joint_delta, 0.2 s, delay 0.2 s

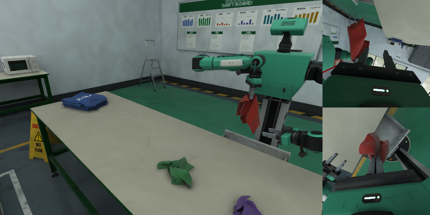R joints 93 26 -81 120 98 -97 -38, 432 -39 1108, -1 0 -100, -74 -67 1, 3. L joints 59 46 -73 86 146 -67 -85, 566 119 984, -28 -92 -26, 96 -25 -13, 45. Torso joints 685. Base. Camera 1563 296 1459, -67 -64 -37, -69 72 0

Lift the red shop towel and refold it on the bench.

R494549514511505485309503 L401443608498492479452500 T501 B500500500
